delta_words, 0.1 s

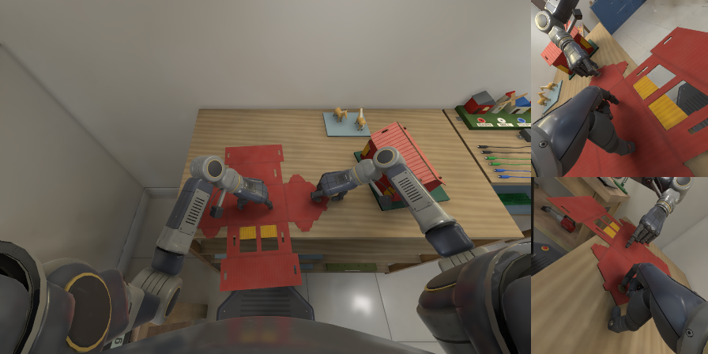R 202 659 320, -14 99 -1, -99 -14 -7, 28, tips 16 17 107, 16 76 107, 6 43 74, -10 40 66, -21 39 60. L -31 644 286, 1 100 1, -100 1 1, 57, tips 14 2 124, 15 -96 126, 6 -43 74, -9 -40 65, -21 -39 60. Base. Head 0 58. Camera 1510, 0 85 53, 100 0 0

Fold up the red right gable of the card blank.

R left 6 down 1 tipaway 0 close 1t500500500m500500499r500500499l500500500 L down 18 near 3 tipnear 1 tipleft 1 close 15t506495501i501504501m500500500r500500500l500500499 B500500500 E500500
